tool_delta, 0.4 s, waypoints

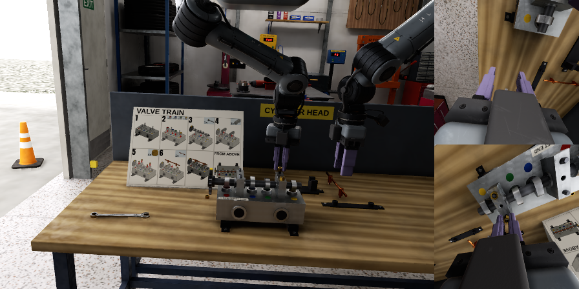R 204 333 930, 0 100 0, -96 0 29, 12. L 350 294 827, 0 100 0, 5 0 100, 46. Base. Camera 495, 1 28 96, 100 -4 0

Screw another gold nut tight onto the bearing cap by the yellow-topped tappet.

R500500505500500501488 L500500500501500500500 B500500500
